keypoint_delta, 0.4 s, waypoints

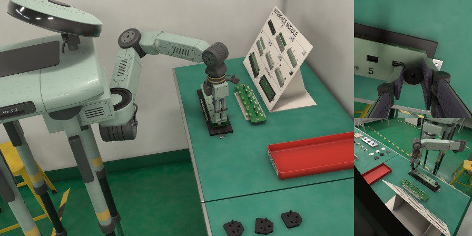R 60 864 1173, 0 100 0, 33 0 -94, 25. Base. Camera 939, -7 59 80, 99 11 0

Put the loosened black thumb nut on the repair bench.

R500500500481500469519500531 B500500500
